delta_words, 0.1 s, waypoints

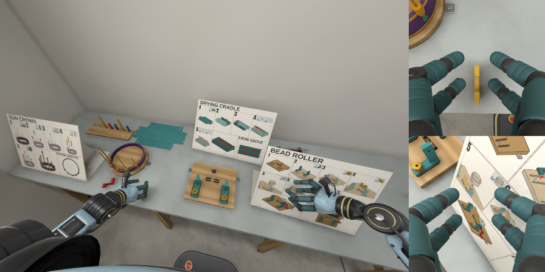R 341 550 224, -46 67 59, 79 0 61, 38, tips 18 -27 131, 19 27 131, -19 27 131, -19 -27 131. L -291 648 288, 13 75 65, 98 0 -20, 28, tips 19 22 131, 19 -22 131, -19 -22 131, -19 22 131. Base. Camera 732, 0 73 68, 100 0 0

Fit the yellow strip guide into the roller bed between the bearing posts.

R right 1 close 1t500500500i500500500m500500500r500500500 L left 1 down 4 tipaway 0 close 1t500500500i500500500m500500500r500500500 B500500500
